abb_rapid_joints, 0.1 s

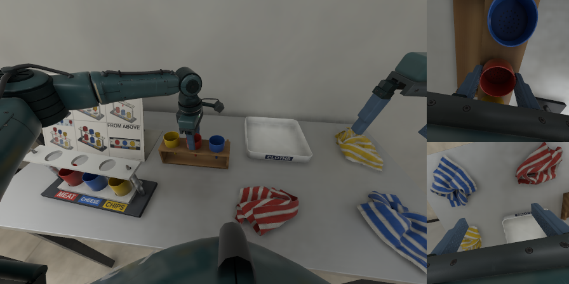R joints -16 129 32 111 -52 86 -144, 375 -300 295, 0 0 -100, 0 100 0, 110. L joints 95 27 -100 84 96 -82 141, 518 115 98, 0 -1 -100, -100 9 0, 53. Torso joints 394. Base. Head 6 43. Camera 112 8 477, 73 7 -68, 10 -100 0
T_ROB_R: MoveAbsJ [-16.4,128.8,32.3,110.6,-51.7,86.5,-144.0], vmax, fine, tool0;
T_ROB_R: g_MoveTo 110.0;
T_ROB_L: MoveAbsJ [95.2,26.9,-100.1,83.6,95.6,-82.5,140.9], vmax, fine, tool0;
T_ROB_L: g_MoveTo 53.4;
Set_torso [394.3];
Set_base [0.0,0.0,0.0];
Set_head [5.6,43.0];

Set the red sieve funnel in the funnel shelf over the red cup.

T_ROB_R: MoveAbsJ [-16.3,128.7,32.3,110.6,-51.7,86.5,-144.0], vmax, fine, tool0;
T_ROB_L: MoveAbsJ [97.3,26.8,-100.7,83.7,97.3,-83.0,140.8], vmax, fine, tool0;
T_ROB_L: g_MoveTo 51.4;
Set_base [-0.1,0.0,0.0];
